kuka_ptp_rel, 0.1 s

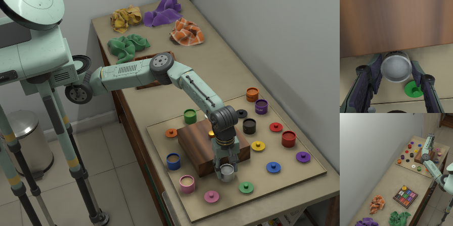R joints 21 104 100 62 -107 -89 -166, 627 -511 54, 0 0 -100, 100 -9 0, 51. Torso joints 618. Base. Camera 220 -1525 1290, 17 74 -65, 94 -32 -12

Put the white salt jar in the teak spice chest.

GRIP(40.9)
